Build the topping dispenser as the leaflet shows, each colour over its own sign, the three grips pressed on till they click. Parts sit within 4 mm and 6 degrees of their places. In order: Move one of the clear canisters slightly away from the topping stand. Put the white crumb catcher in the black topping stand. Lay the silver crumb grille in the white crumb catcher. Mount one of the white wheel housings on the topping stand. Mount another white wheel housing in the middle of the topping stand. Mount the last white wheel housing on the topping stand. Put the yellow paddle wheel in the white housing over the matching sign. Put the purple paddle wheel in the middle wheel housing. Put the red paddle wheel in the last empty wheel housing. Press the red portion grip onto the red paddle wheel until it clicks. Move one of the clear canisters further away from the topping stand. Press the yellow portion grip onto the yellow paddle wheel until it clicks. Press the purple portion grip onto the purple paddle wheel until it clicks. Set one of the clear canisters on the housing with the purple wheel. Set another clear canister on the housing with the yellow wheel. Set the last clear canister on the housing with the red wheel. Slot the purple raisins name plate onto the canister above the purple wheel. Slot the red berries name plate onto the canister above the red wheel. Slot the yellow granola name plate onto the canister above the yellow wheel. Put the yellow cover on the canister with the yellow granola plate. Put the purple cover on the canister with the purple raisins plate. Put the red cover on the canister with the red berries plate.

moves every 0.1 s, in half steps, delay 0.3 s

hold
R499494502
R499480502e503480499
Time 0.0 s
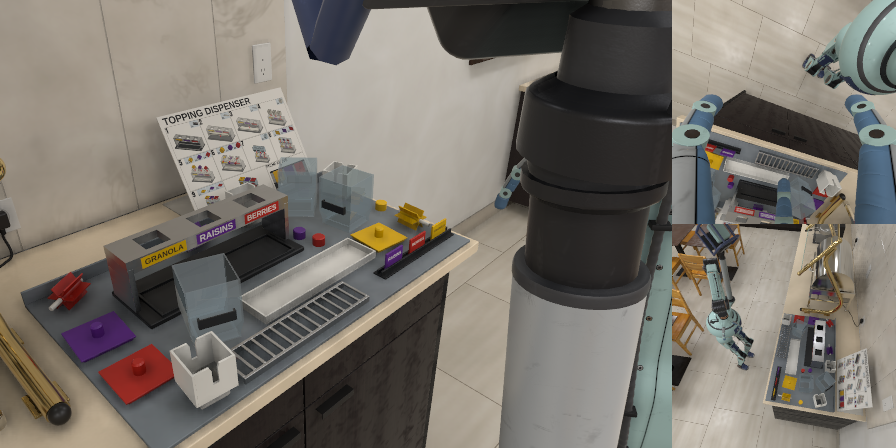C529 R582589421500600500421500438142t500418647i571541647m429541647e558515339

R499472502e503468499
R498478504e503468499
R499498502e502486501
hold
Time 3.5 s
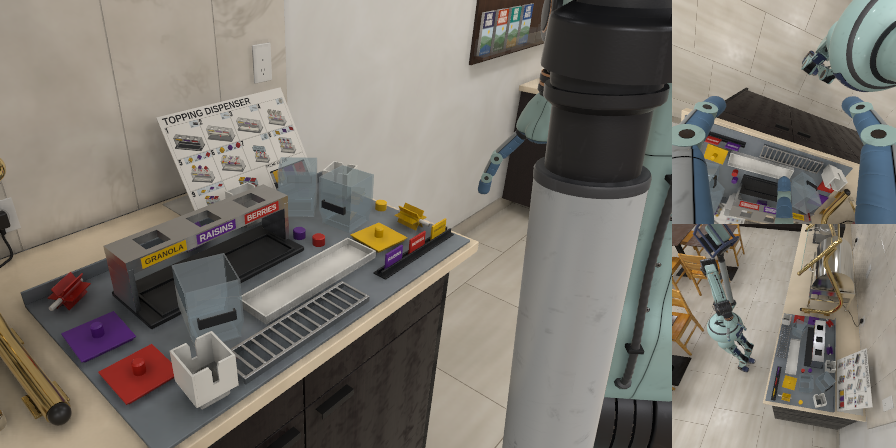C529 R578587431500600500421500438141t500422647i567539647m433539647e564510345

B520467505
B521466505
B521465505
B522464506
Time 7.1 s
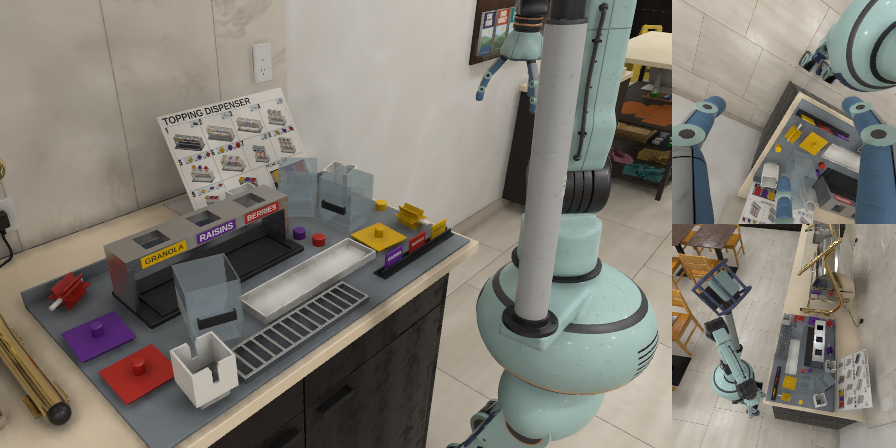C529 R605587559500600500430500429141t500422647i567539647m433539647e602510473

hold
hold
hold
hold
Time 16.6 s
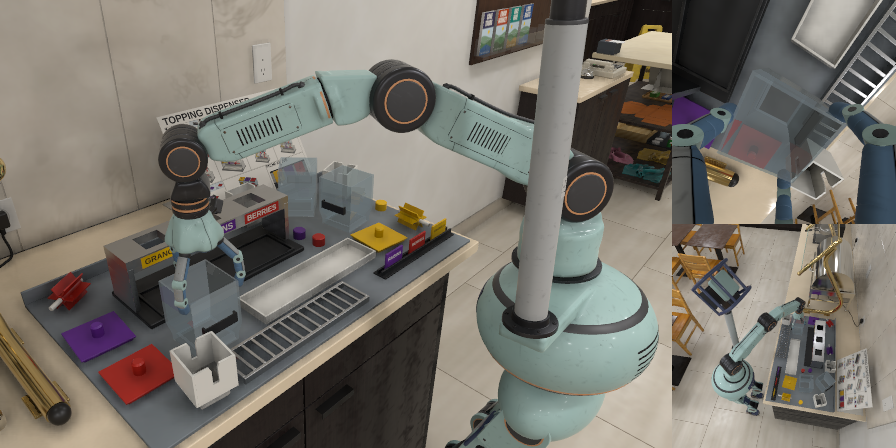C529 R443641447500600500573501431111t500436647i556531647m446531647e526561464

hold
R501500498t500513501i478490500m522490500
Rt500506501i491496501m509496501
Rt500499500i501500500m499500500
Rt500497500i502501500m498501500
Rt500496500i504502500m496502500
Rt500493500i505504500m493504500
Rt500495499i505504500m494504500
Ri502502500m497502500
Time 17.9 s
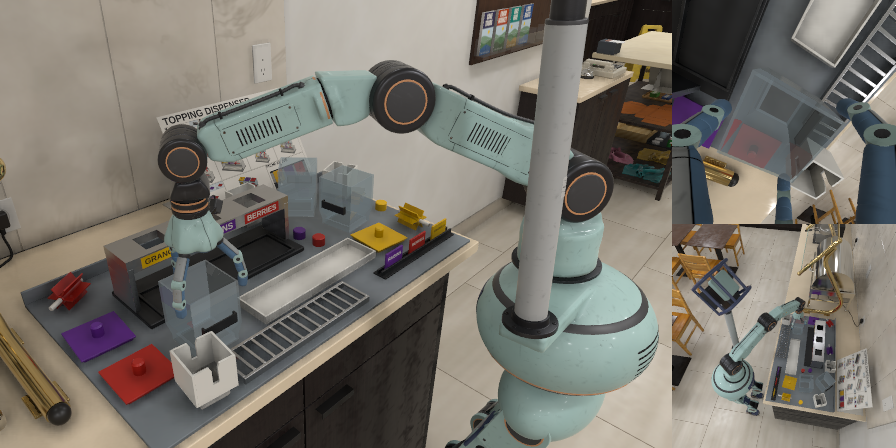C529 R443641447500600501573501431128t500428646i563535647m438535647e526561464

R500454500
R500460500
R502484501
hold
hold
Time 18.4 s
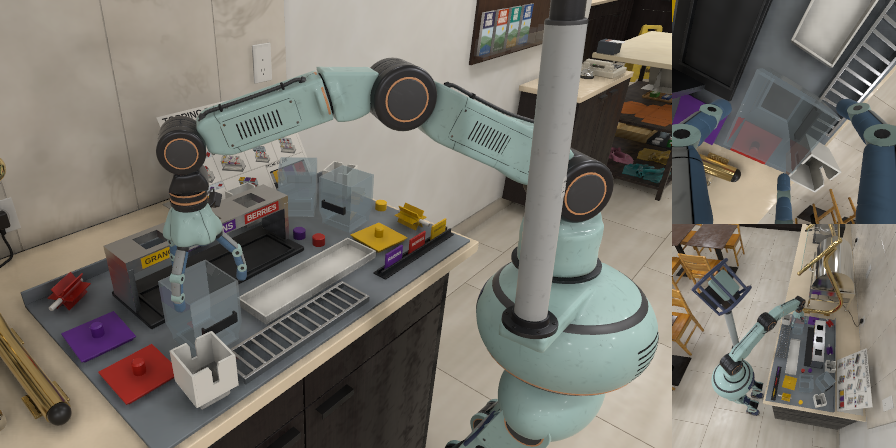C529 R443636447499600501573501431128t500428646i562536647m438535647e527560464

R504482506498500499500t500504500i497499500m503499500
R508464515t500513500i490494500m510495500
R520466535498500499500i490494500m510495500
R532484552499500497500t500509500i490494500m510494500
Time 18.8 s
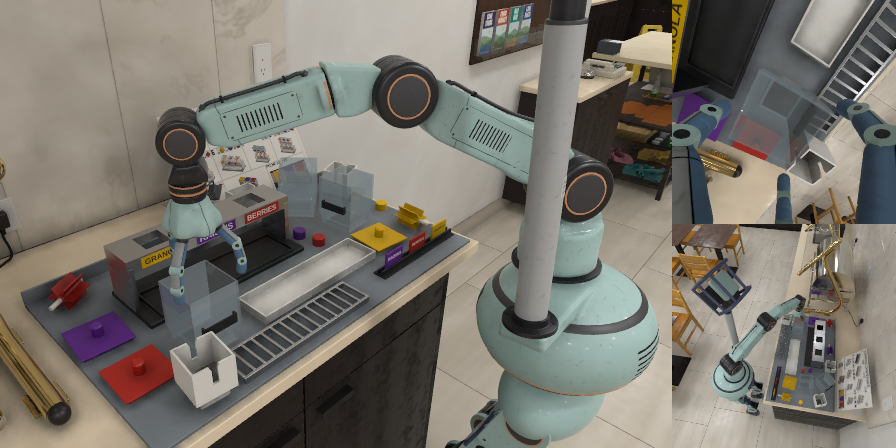C529 R443634447500600501573501431128t500428646i562536647m438535647e527559464

R542502571497500496500t500504500i490494500m510494500
R550516582496500495500t500503500i490494500m510494500
R553526585496500495500t500505500i490494500m510494500
R551532584496500494500t500507500i490494500m510494500
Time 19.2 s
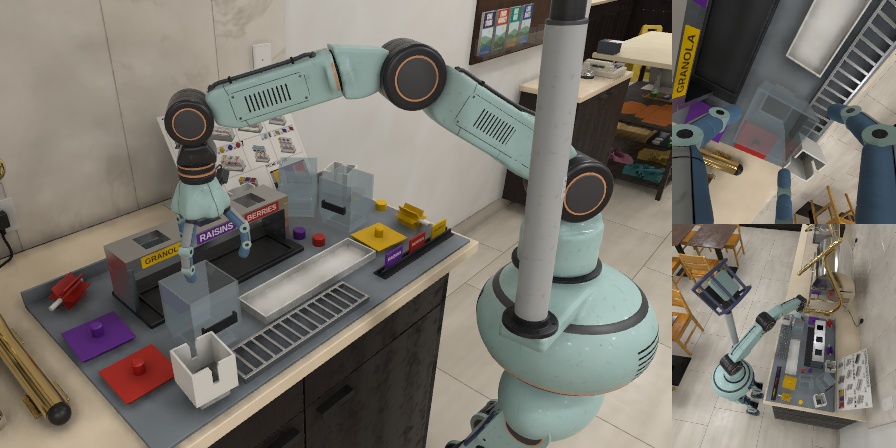C529 R448628456501600499573499431102t500441646i551529647m449530647e533549471

R550538582496500494500t500509500i490494500m510494500
R549542581495500493500t500509500i489494500m510494500
R549544579495498493500t500511500i489494500m511494500
R549548579496498494500t500512500i489494500m511494500
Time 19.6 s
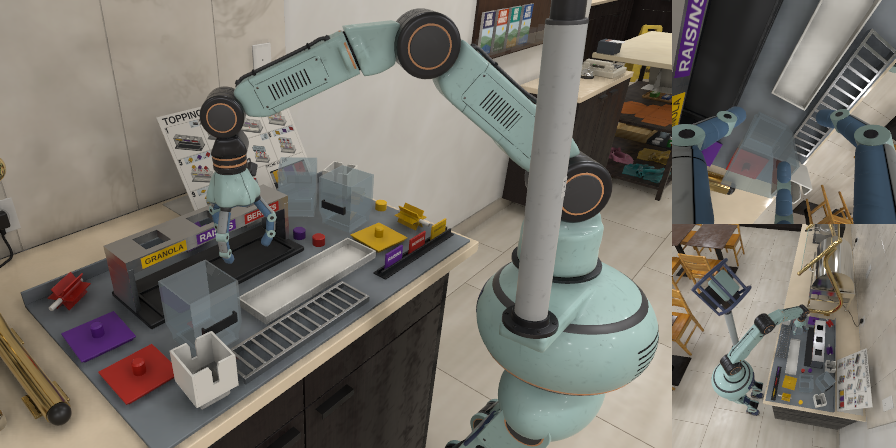C529 R459633472504600496573494431083t500446646i541523647m459523647e538542479

R549552576497500496500t500512500i489494500m511494500
R547556571497500496500t500512500i489494500m511494500
R543558565497500496500t500512500i495497500m505497500
R536558552497500496500t500512500i495497499m505497499
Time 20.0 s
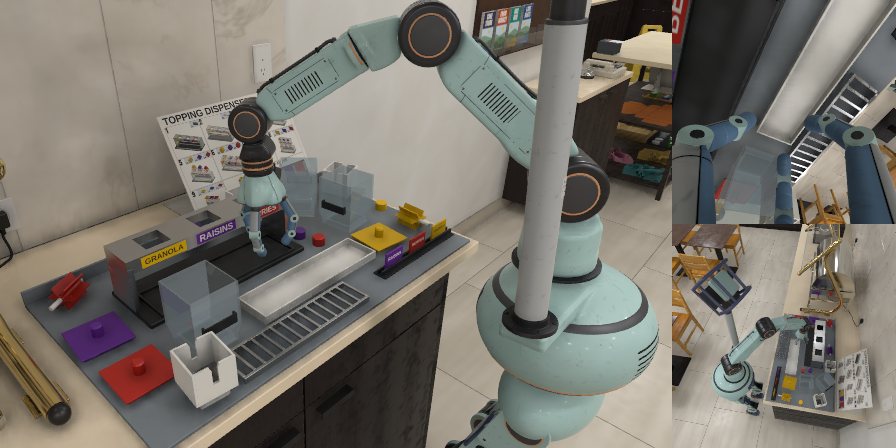C529 R470643489508599492573488432056t500458647i528516647m471517647e540540488

R527552534t500511500i496498500m504498500
R518542518499500497500t500502499i492496498m508495498
R507524508t500504500i498499500m502499500
Rt500505498i495497497m505497497
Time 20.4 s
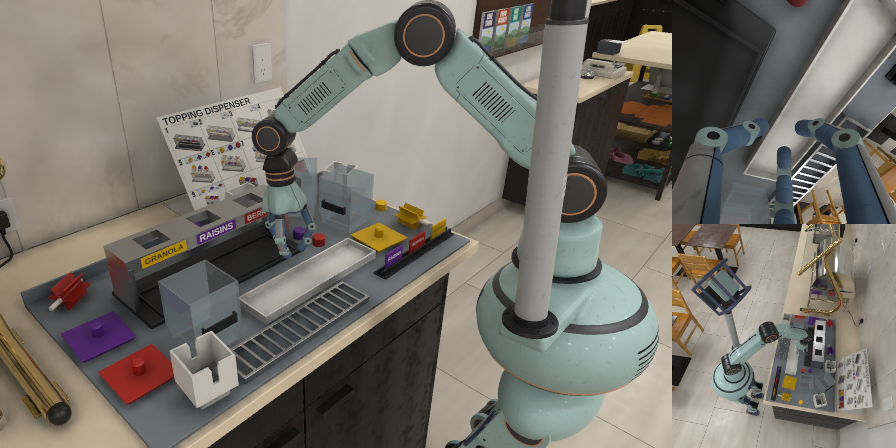C529 R479656503511599489572485433032t500473647i520511647m480512647e540542496

Rt500511496i490494494m510494494
Rt500501500i499499500m501499500
Rt500502500i497498499m503498499
Rt500496503i508504504m492504504
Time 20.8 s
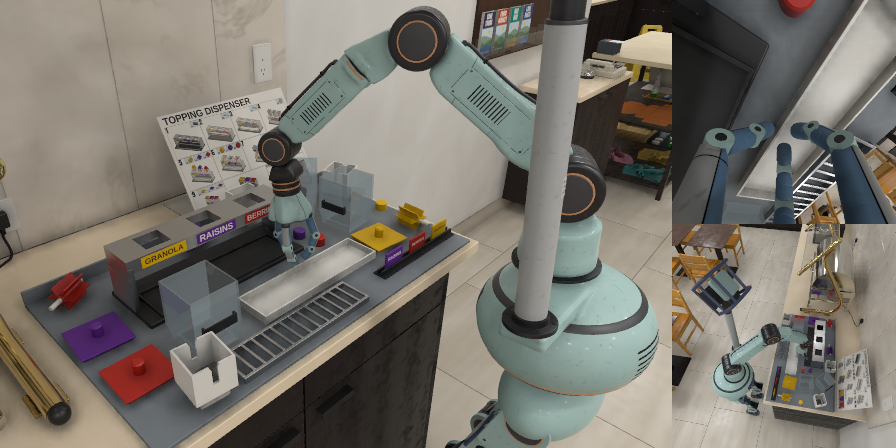C529 R481661506512599489572484433020t500480646i515509646m485509646e539545498

hold
hold
hold
Rt500499500m499501500
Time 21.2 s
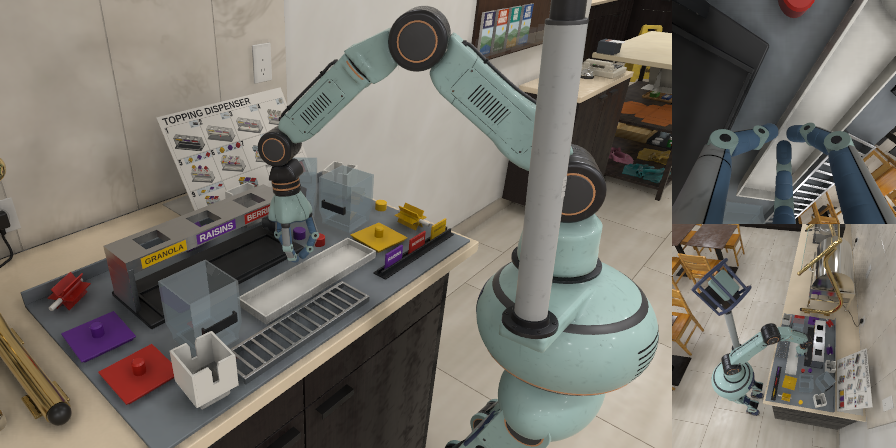C529 R481661506512599489572484433012t500484645i511506644m489506644e539545498

hold
hold
R504512497
R505526496502500501500
R504530497
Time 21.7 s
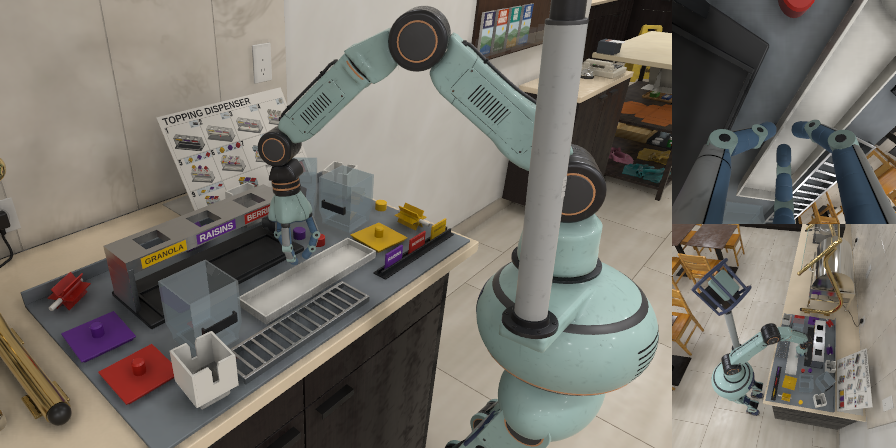C529 R481661506512599489572484433022t500481647i517509647m483509646e539545498

R504526497
R501516498
R501506498
hold
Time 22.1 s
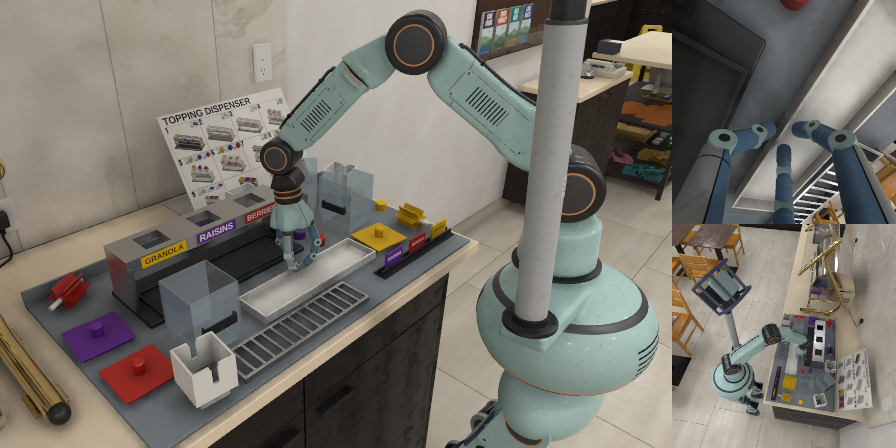C529 R482666505512599490572484433022t500481647i517509647m483510646e537546498

hold
Rt500505500i496498500m504498500
hold
Rt500505500i495498500
Rt500505500i495497500m504498500
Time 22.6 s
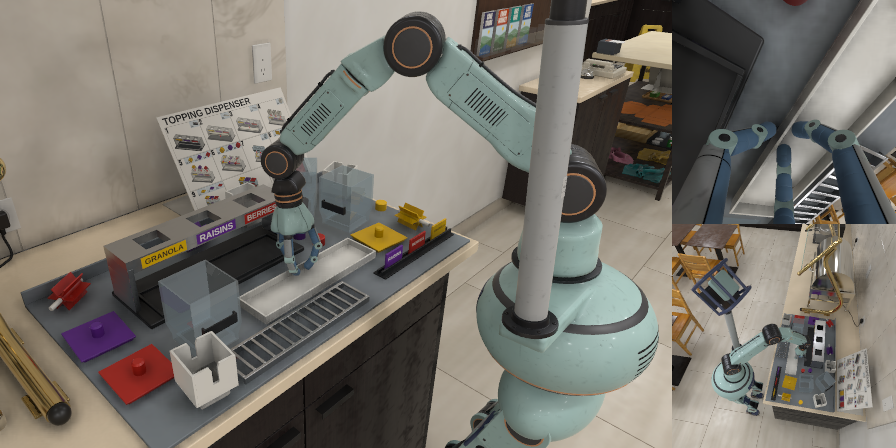C529 R482668505511599490572485433022t500481647i517509647m483510646e537547498

Rt500505500i496497500m504498500
Rt500505500i495497500m504498500
Rt500499500i495497500m504497500
Ri494496499m504497500
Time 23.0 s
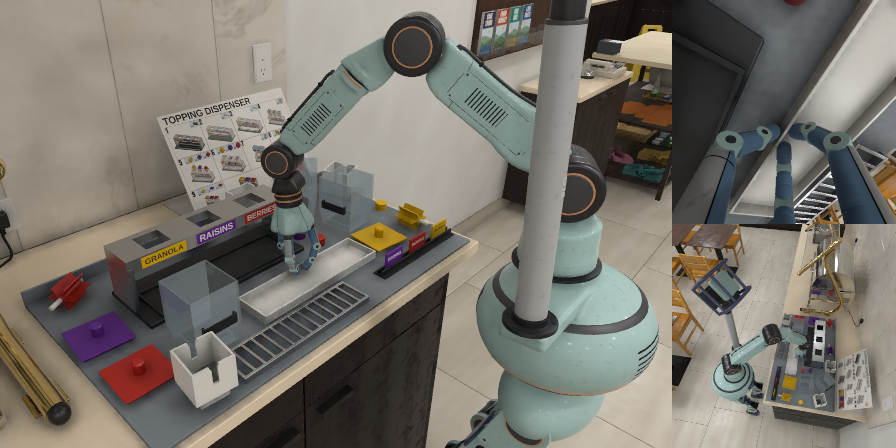C529 R482668505511599490572485433012t500487647i512507647m487508646e537547498

Ri494496499m505497500
Rm505497500
Rt500507497i492495495m507495495
Rt500519490i479487483m521488484
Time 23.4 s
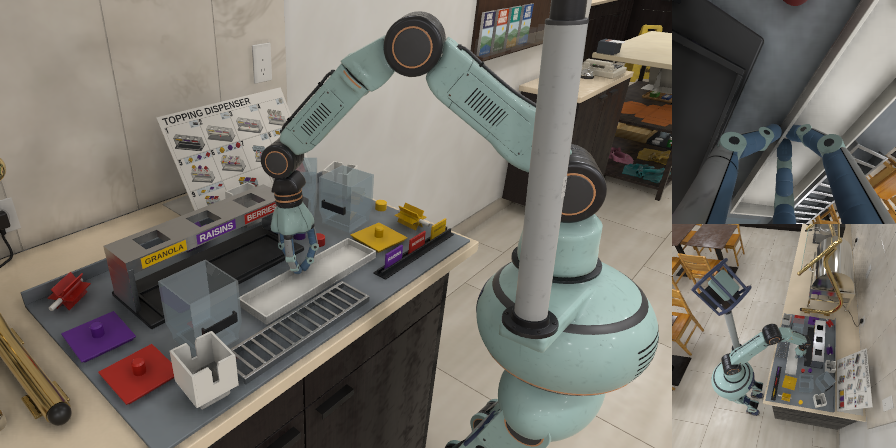C529 R482668505511599490572485433006t500487647i508505648m491506647e537547498

Rt500528482i468481469m531482470
Rt500530479i466480465m533481466
Rt500529480m533481467
hold
Rm532481468
hold
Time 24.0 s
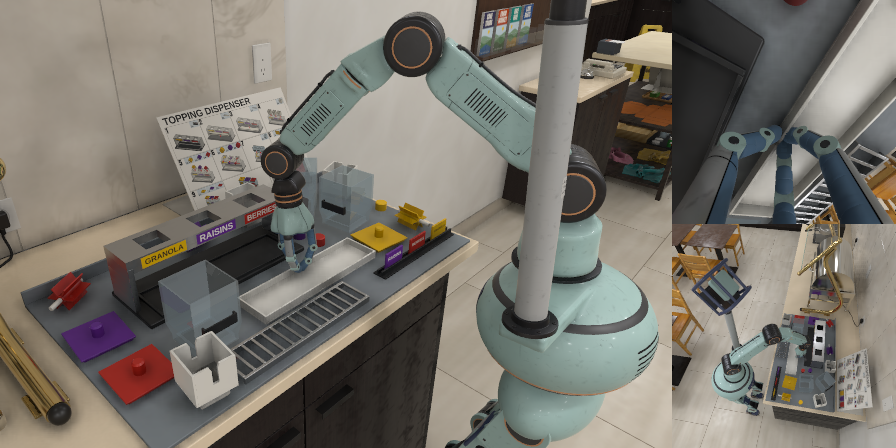C529 R482668505511599490572485433000t500490646i504503646m495504646e537547498

hold
R500466500500504500500
R500430500503512499500
R500404500505530498500
R500392500507548499500
R498390499507558499500
R498400499508562497500
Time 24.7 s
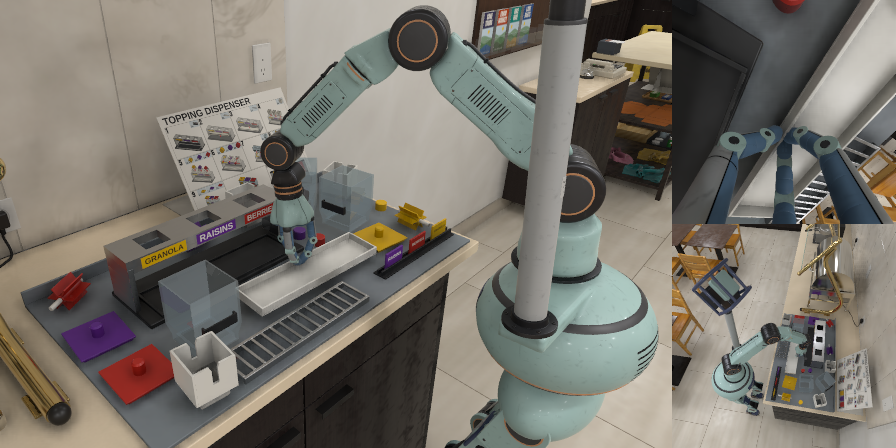C529 R482661505511599490569485430000t500490646i504504646m495504646e540543497

R498408499510562498500
R496414498509562500500
R497420496506562501500
R495424497506562501500
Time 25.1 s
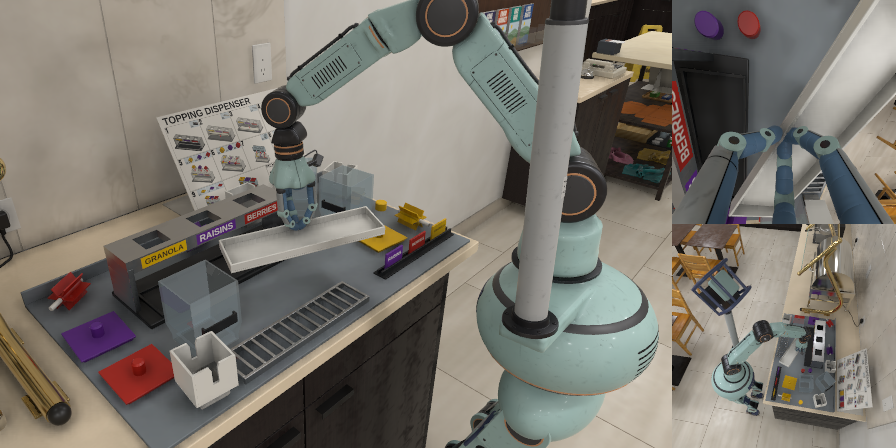C529 R482638505508599492536490407000t500490646i504504646m495504646e550532494

R493426496506562501500
R492428494506562501500
R490428493505562503500
R490432493504562505500
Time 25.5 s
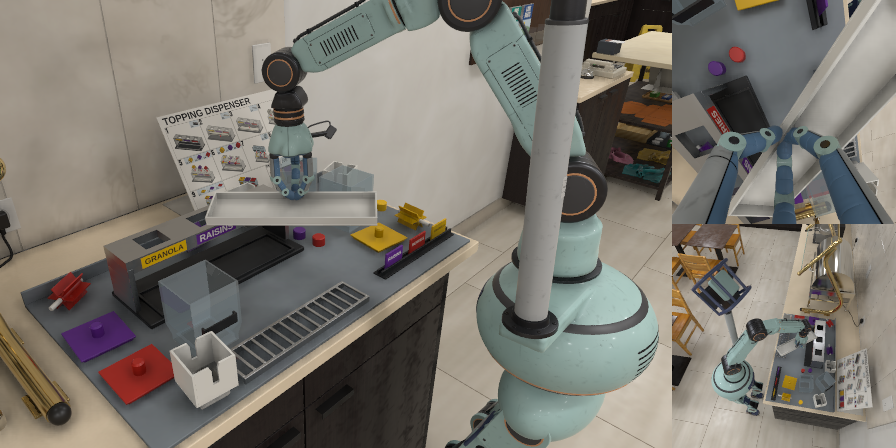C529 R481620504504600496490496401000t500490646i504504646m495504646e558526492

R488432489504562505500
R482434486503562504500
R475438483502562505500
R469446477502562505500
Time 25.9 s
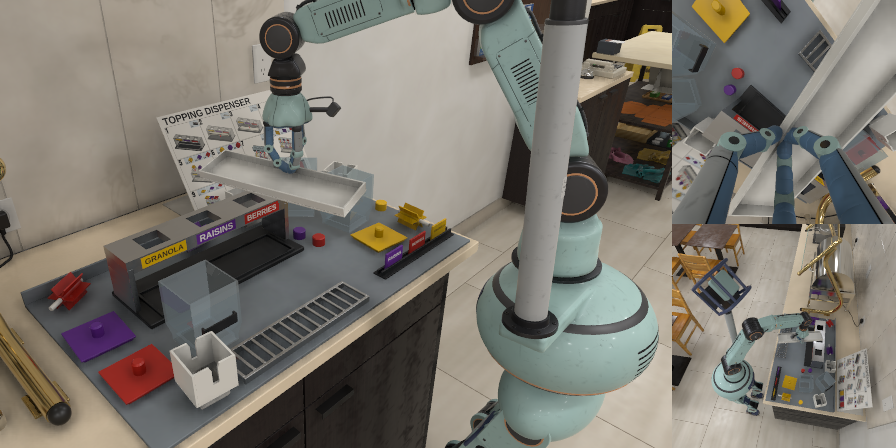C529 R479605503501600499446500416000t500490646i504504646m495504646e562523490

R459464470502562505500
R452488467502560505500
R451516464503560508500
R456540467502560510500
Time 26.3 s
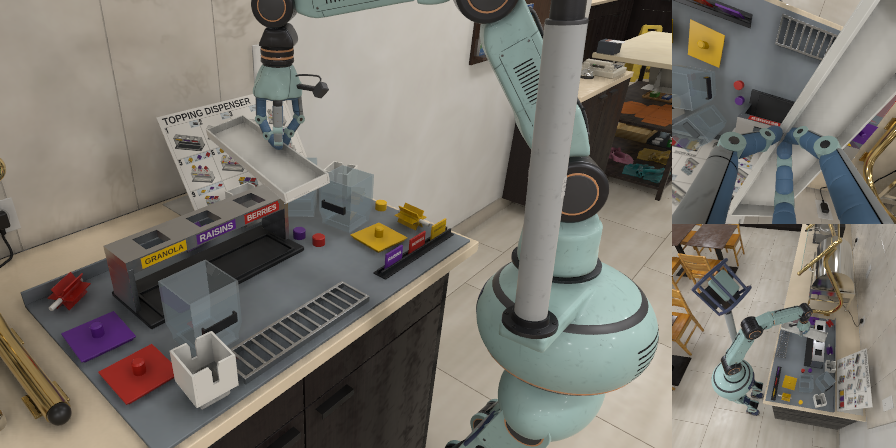C529 R474591499498600502414499449000t500490646i504504646m495504646e561523488

R463558472500562509500
R466568474500562509500
R471576478499562511500
R476582481499560511500
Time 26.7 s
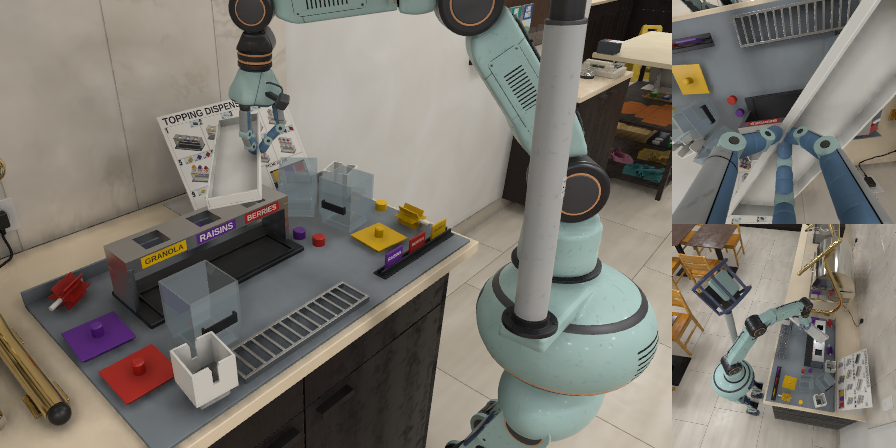C529 R464594492495600505400495492000t500490646i504504646m495504646e554528485

R481592484497560510500
R486598488497558510500
R492592494498544508500
R500582496499528506500
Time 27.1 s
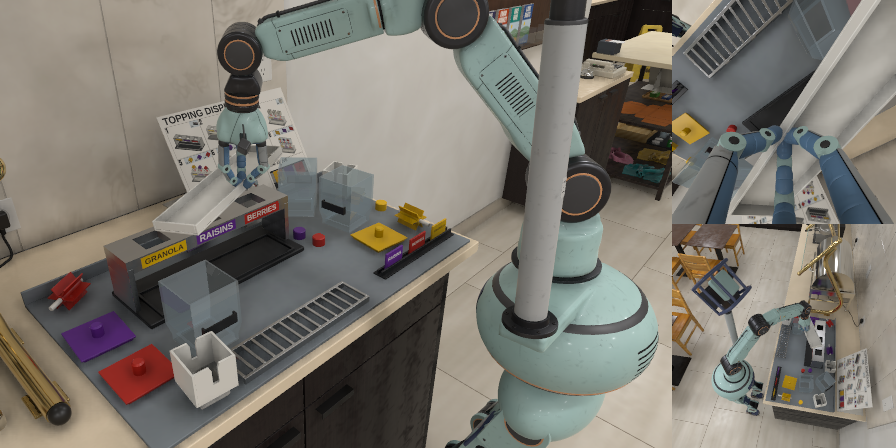C529 R457611487491599508408489538000t500490646i504504646m495504646e548533482

R504570497500514504500
R505566498
R503564499
R499562502
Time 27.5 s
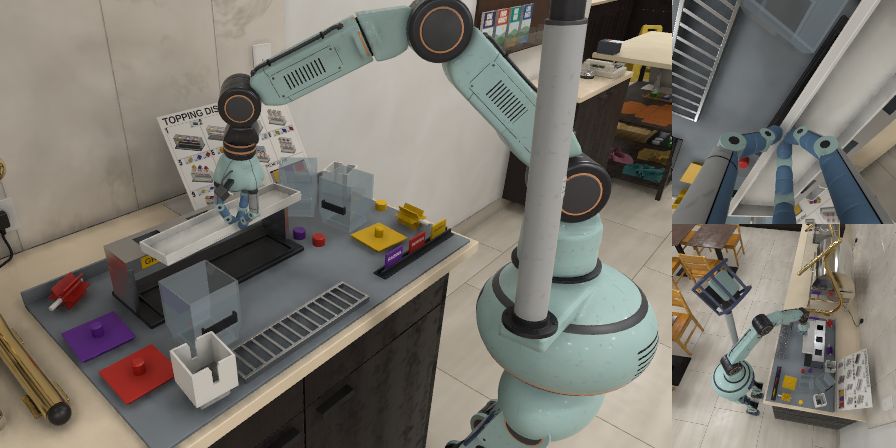C529 R455631485489599510427485566000t500490646i504504646m495504646e542538481

R491556509
R483552516
R474546525
R469544529
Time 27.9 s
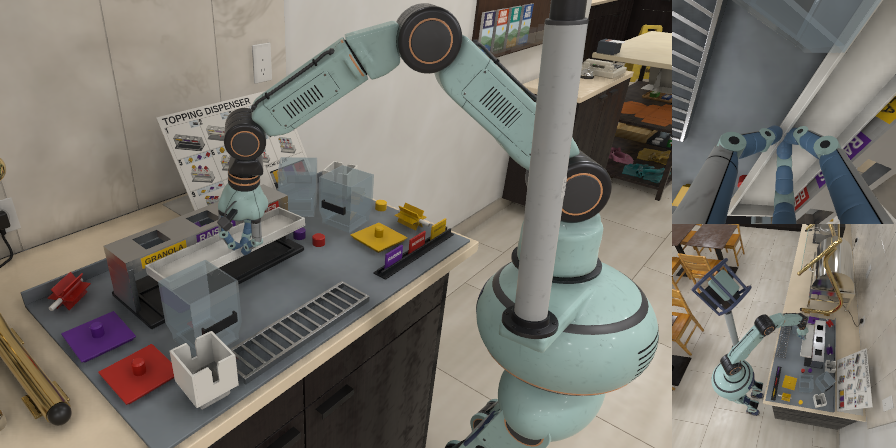C529 R455645485489599511428485568000t500490646i504504646m495504646e538542481

R469542529
R473536527
R485520517
R495506504
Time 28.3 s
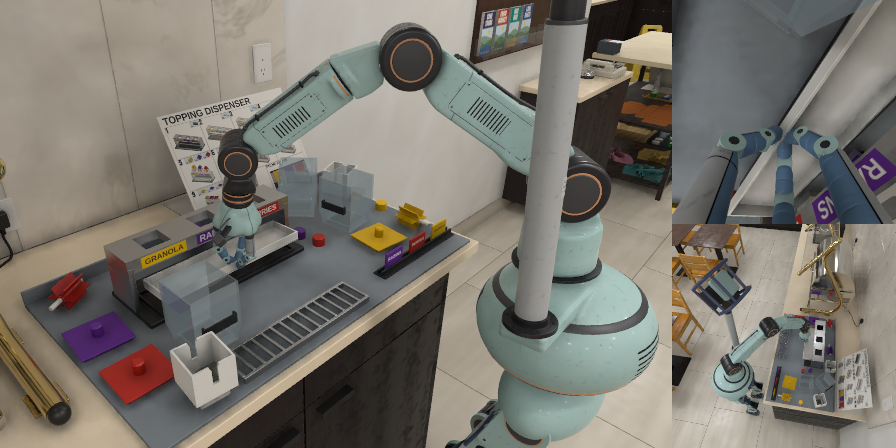C529 R450656490489599511428485568000t500490646i504504646m495504646e532551483

hold
R501498498
hold
hold
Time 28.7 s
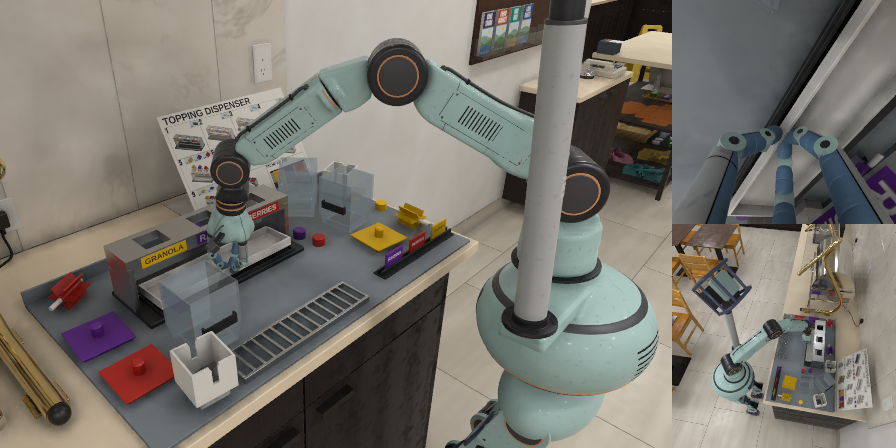C529 R446661494489599511428485568000t500490646i504504646m495504646e528556485

hold
R502500501501500503500
R501504503504498509500
R501506503504498509500
R500508500
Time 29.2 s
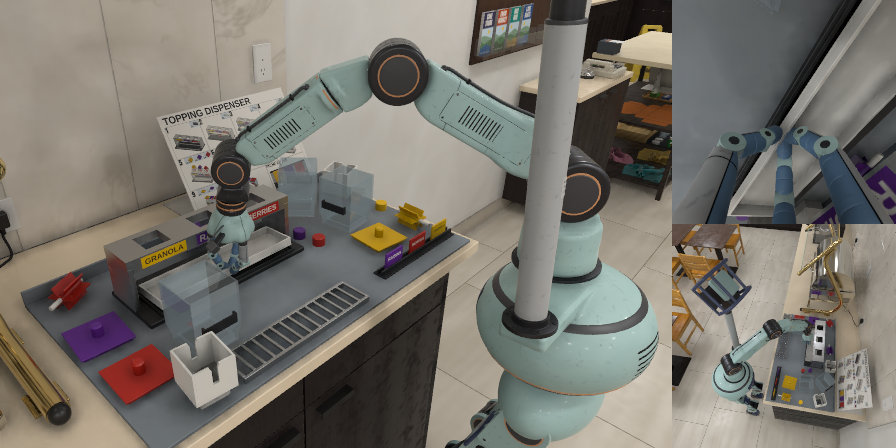C529 R446661494489599511428485568000t500490646i504504646m495504646e528556485

R500508500
R499510502
R500510500
R500508500
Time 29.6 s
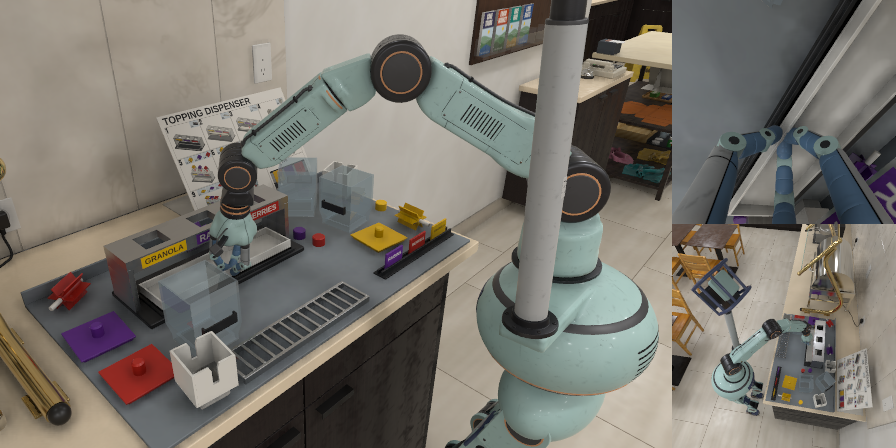C529 R446663494484598512428480567000t500490646i504504646m495504646e529555485

hold
R500504500
Rt500527481
hold
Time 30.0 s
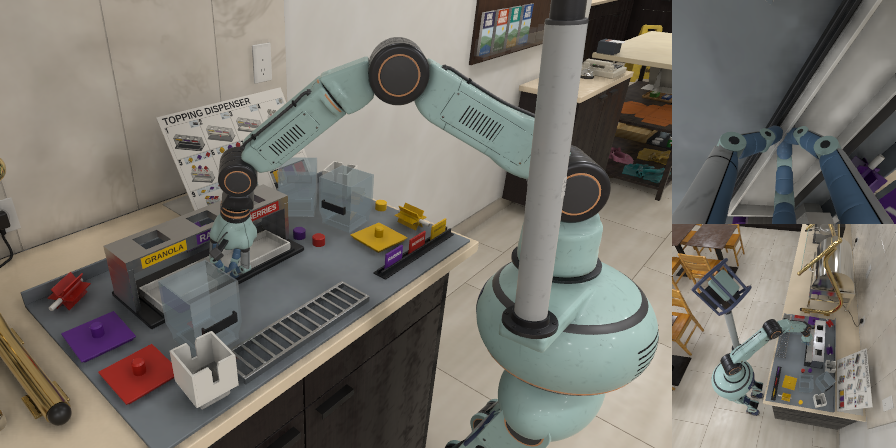C529 R446665494484598513428480567000t500490645i504504646m495504646e528556485

R500500500
hold
hold
hold
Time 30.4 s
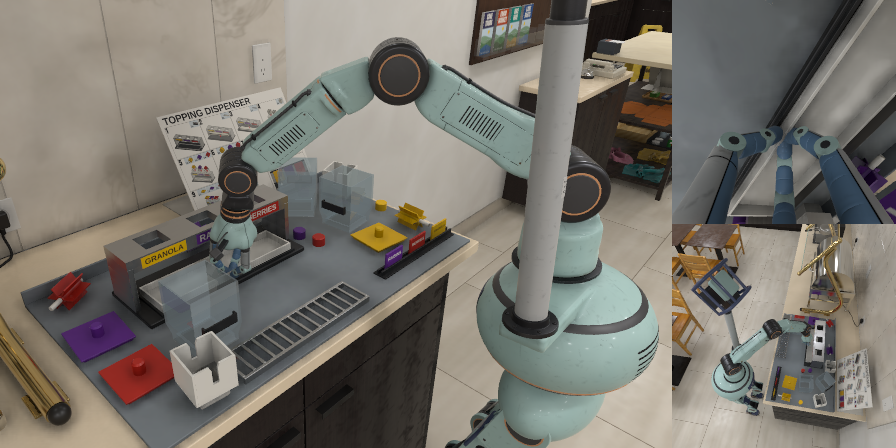C529 R446665494484598512428480567000t500491645i504504646m495504646e528556485

Rt500520488i475484478m525485479
Rt500506497i492495495m508495495
Rt500499500i502500500m498500500
Rt500496500i504501500m496501500
Rt500495500i505501500m495501500
hold
Ri502501500m498501500
hold
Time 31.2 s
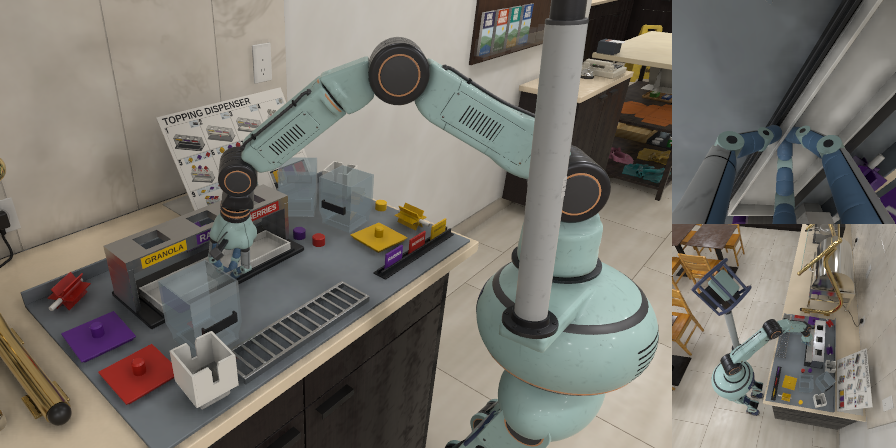C529 R446664494484598513428480567005t500488645i507506647m492506646e528556485

R501496498t500502500
R507478495t500501501i503501500m498501500
R514458487
R522448480i503501500
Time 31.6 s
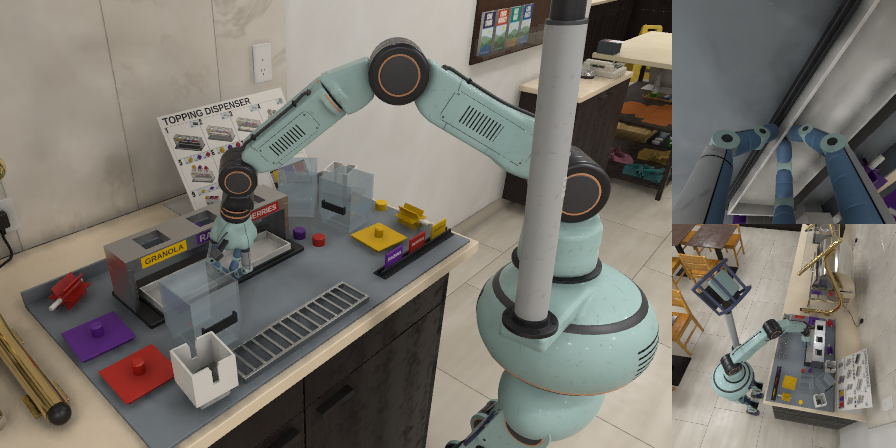C529 R446665494484598513428480567011t500485645i510507647m489507646e528556485

R524454479t500499500
R515474488t500499500i501500500
R505492496
hold
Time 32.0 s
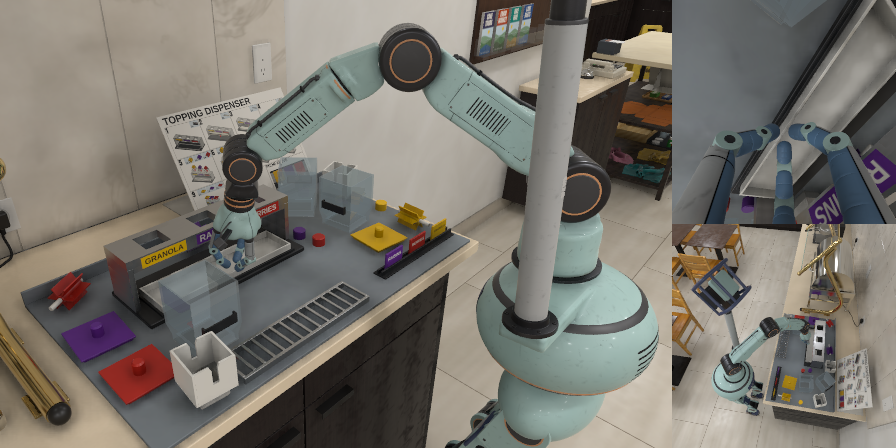C529 R450656491484598513428480566013t500486646i512508647m487508646e532550483

hold
R514482487
R531466471
R553468449501500498500
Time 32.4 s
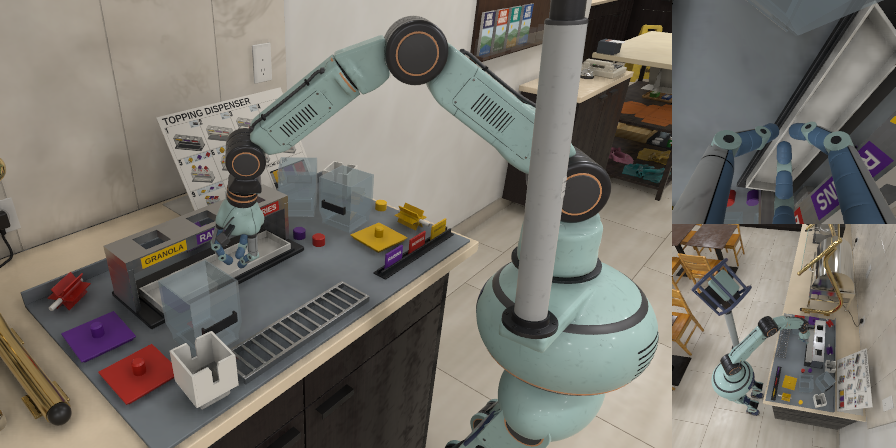C529 R451654490484598513428480566014t500485646i513508647m487508646e534547483

R571484431499502497500
R581500420497502496500
R588510415498500495500
R588520415
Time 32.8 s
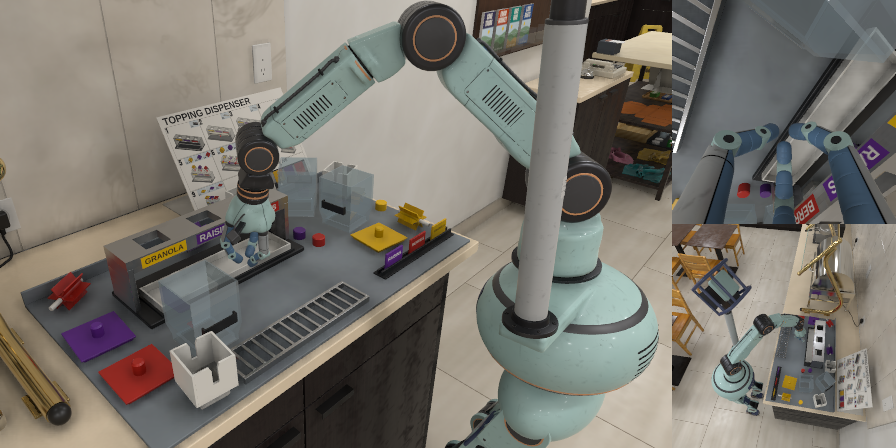C529 R459648482485598513428480567014t500485646i513508647m487508646e540540480

R586530416497502496500
R579540424497502496500
R570546433
R549548453499500497500
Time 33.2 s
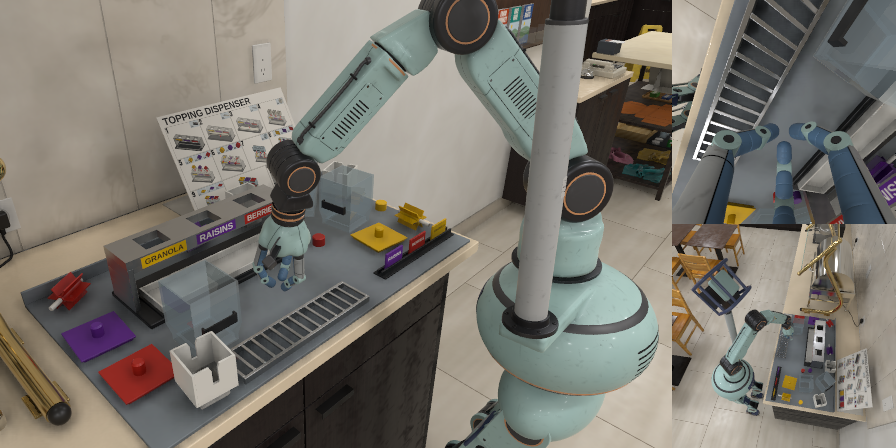C529 R478651463486598512428482567014t500485646i513508647m487508646e548532472

R528546472
R513530488
R504510497498500499500
hold
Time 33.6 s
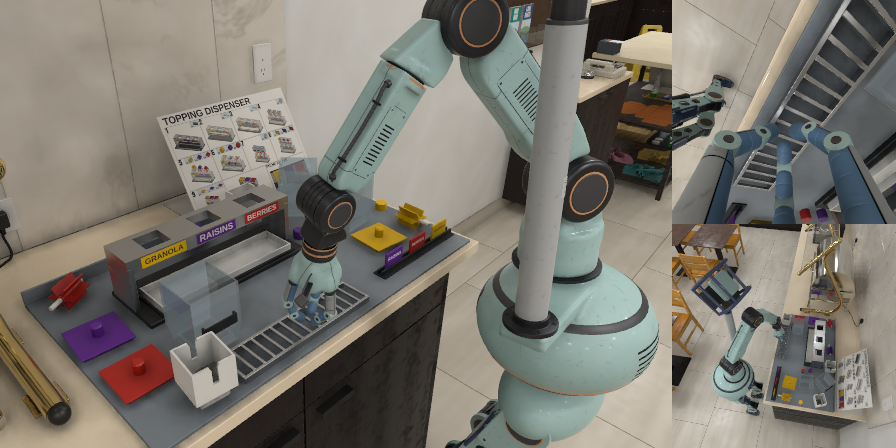C529 R491661451488599512428483568014t500485646i513508647m487508646e549532465

hold
Rt500496500i497498500m503498500
hold
hold
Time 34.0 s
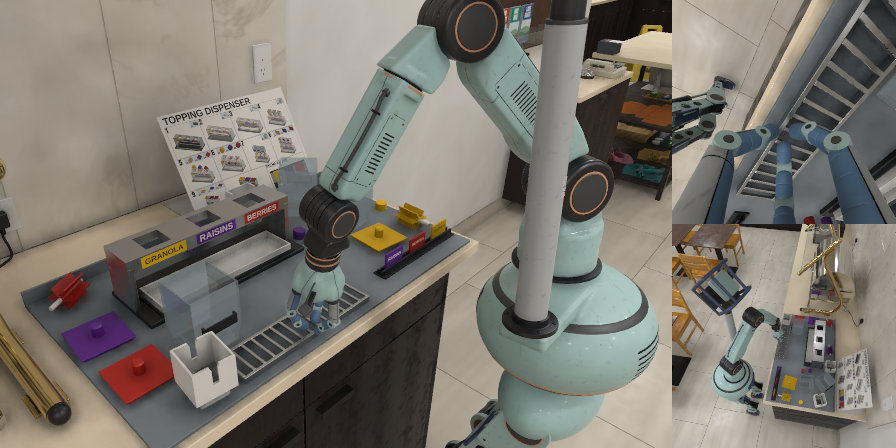C529 R492664450488599511428484568014t500485646i513508647m487508646e548534464

Rm501499500
hold
hold
hold
hold
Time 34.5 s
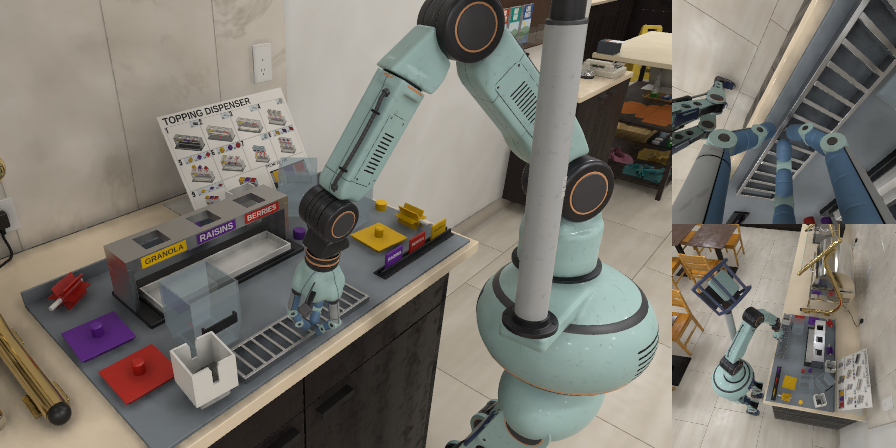C529 R492664450488599511428484568012t500481646i510506647m490506647e548534464

hold
R498512504
R497522505
R497526505
R496522503
R497514501
hold
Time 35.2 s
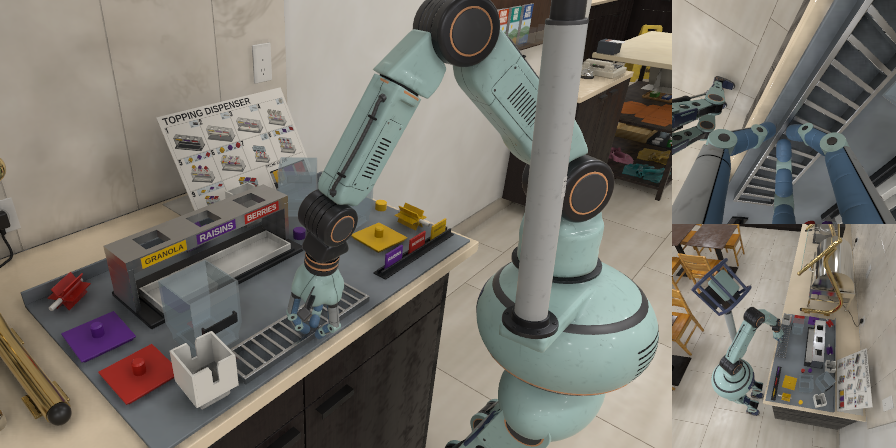C529 R492667450489599511428484568012t500481646i510506647m490506647e546535464

Ri502500500
Ri503500500m499500501
Rt500504500i501500500m499500500
hold
Rt500504501i501501501
Rt500504500
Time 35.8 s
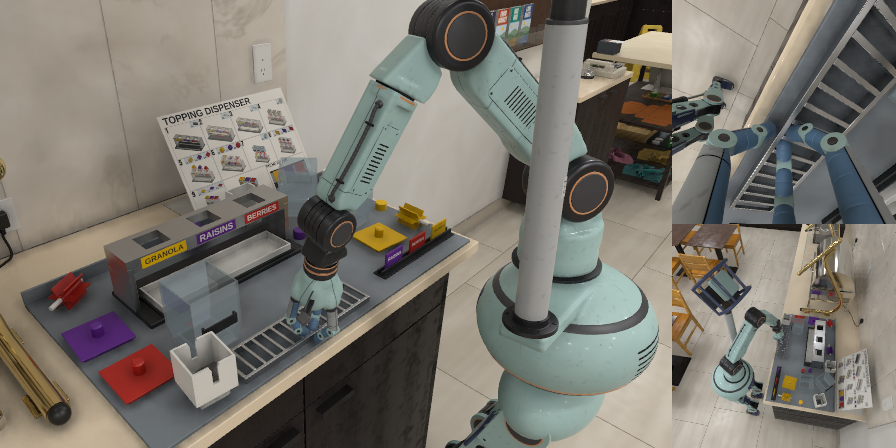C529 R491669451488599511428484568011t500481646i510506646m491506646e545537463

Rt500505498i494496497m506496497
Rt500516490i481488486m520488486
Rt500525483i470482473m531482473
Rt500527481i468481470m533481470
Rt500525483i469482471m532482471
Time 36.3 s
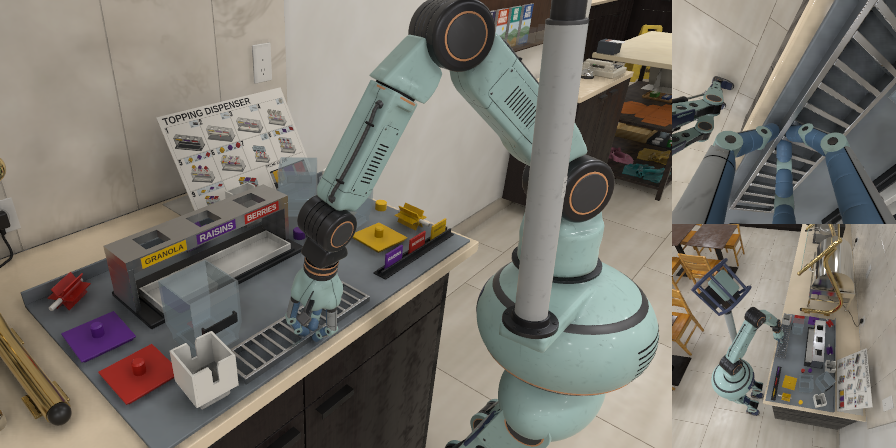C529 R491669451488599511428484568008t500486647i509506646m491506646e545537463

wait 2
R503474499
R505446498
R512426495
R519412494
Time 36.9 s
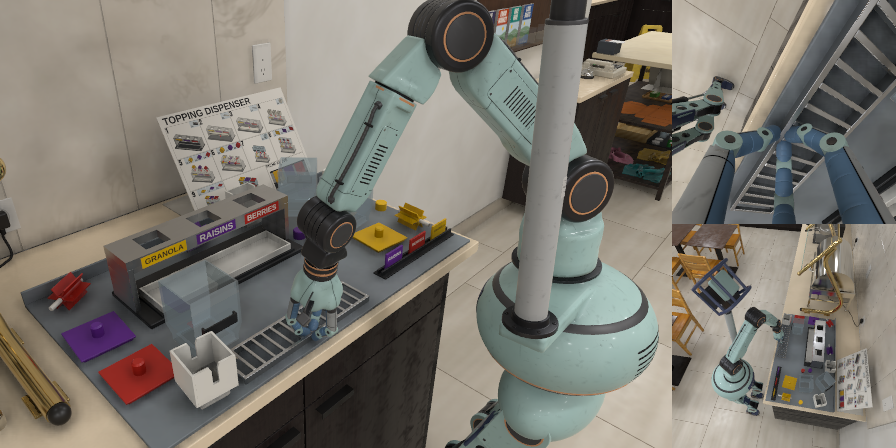C529 R491669451489599511428484568004t500488645i508504644m492505645e544537463

R516394499
R507382508
R489378521
R470386536i468483472m532483471
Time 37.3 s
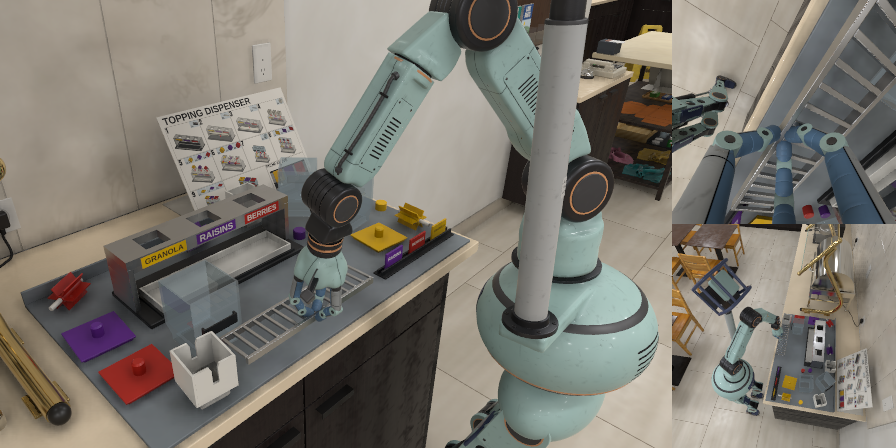C529 R494654450488599511428484568004t500488645i508504644m492505645e554528466

R448400554501502498500
R432420567
R417442575
R409460577
